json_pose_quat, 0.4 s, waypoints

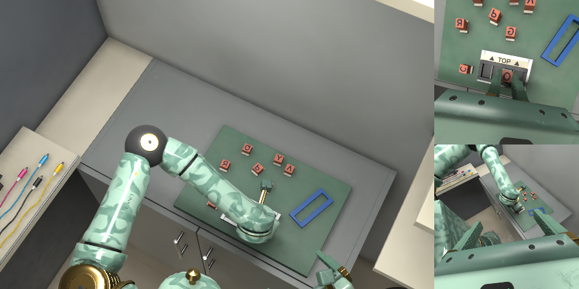R 334 -77 391, 30 70 -65, 94 -32 10, 110. L 480 109 80, 33 21 -92, 10 -98 -19, 21. Base. Camera 72 -129 1470, 33 28 -90, 59 -81 -4
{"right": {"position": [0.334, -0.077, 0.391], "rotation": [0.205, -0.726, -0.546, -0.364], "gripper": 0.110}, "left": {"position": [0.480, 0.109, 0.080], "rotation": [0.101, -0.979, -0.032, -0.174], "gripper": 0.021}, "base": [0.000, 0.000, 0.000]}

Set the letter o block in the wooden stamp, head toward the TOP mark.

{"right": {"position": [0.335, -0.077, 0.391]}, "left": {"position": [0.482, 0.107, 0.072], "rotation": [0.096, -0.979, -0.035, -0.178], "gripper": 0.000}}
